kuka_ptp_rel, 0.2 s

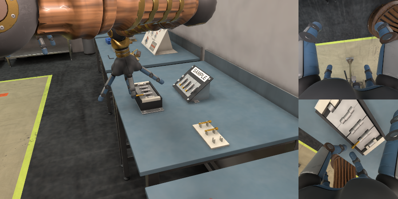R joints 11 87 -106 90 79 -78 -151, 675 72 68, 11 -8 -99, -61 -79 0, 17, tips 0 -19 179, 144 0 160, 0 18 179, -141 0 162. L joints -22 87 83 120 -91 -97 -8, 503 524 257, 0 0 -100, 0 -100 0, 195, tips 0 110 179, 110 0 179, 0 -110 179, -110 0 179. Torso joints 406. Base. Camera -27 -573 521, 70 55 -46, 60 -80 -4

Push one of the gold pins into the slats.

R: PTP_REL {A1 -1.10, A2 0.45, A3 0.05, A4 -1.41, A5 0.84, A6 0.08, A7 -0.48}
R: SET_ring({ring_x -2.3, ring_y 0.0, ring_z -2.1})
L: PTP_REL {A1 0.03, A2 0.26, A3 -0.37, A4 -0.06, A5 -0.41, A6 -0.19, A7 0.00}
SET_torso({t1 -4.0})
